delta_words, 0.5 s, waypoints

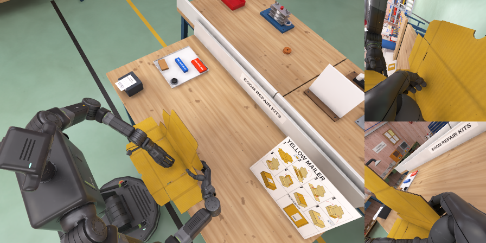R 66 1121 336, -77 24 59, 64 19 75, 51, tips 15 14 124, 21 79 125, 4 81 126, -12 81 122, -28 83 109. L -81 1243 417, 42 88 23, -53 3 85, 79, tips 15 0 124, 21 -94 125, 4 -93 125, -12 -94 122, -28 -94 107. Base. Camera 2060, 1 89 46, 100 -1 0

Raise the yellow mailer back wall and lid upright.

R right 48 down 21 away 39 tipnear 15 cw 15 tipleft 18 open 1t500499500i499500500m500500500r500500500l500501500 L left 3 down 15 tipleft 1 close 15t510490502i502502501m500500500r500500500l500500500 B500500500
